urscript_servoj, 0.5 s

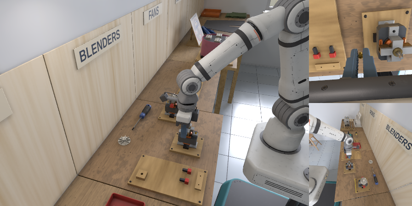R joints -39 15 114 0 51 29, 407 284 125, -1 0 -100, 18 -98 0, 8. Torso joints 386. Camera 185 915 695, 41 -73 -55, -87 -49 0
servoj([-0.6846, 0.2580, 1.9980, 0.0030, 0.8907, 0.4982])
rq_move(237)
set_torso([0.386])

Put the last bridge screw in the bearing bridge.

servoj([-0.5130, 0.2721, 1.9433, -0.0078, 0.9312, 0.3330])
rq_move(255)
